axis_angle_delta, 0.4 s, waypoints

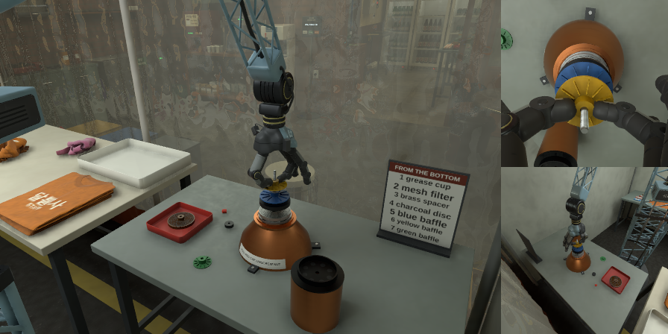R 487 -539 224, 1 0 -100, 69 -72 1, 16, tips 0 -21 157, 30 95 176, 0 18 159, -30 94 176. Camera -402 -689 693, 88 22 -42, 22 -97 -3

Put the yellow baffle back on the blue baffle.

position: 0.0 0.0 -1.1; gripper: 0.1; thumb: 0.0 0.8 -0.3; index: 0.0 0.0 0.0; middle: 0.0 -1.4 -0.7; ring: 0.0 0.1 0.0
